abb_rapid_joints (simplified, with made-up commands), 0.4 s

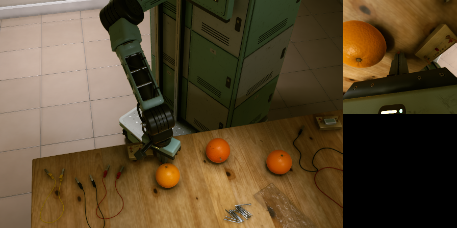R joints -35 83 44 51 -45 65 -125, 610 403 17, -11 -3 -99, 27 -96 0, 1. Torso joints 700. Camera 1112 944 1065, -47 -47 -75, -72 69 1
MoveAbsJ [-35.5,83.0,44.0,50.7,-45.5,65.4,-125.0], v10, fine, tool0;
g_MoveTo 1.5;
Set_torso [700.4];

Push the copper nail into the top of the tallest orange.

MoveAbsJ [-38.2,68.7,36.0,71.1,-54.6,50.4,-106.1], v300, fine, tool0;
g_MoveTo 0.0;
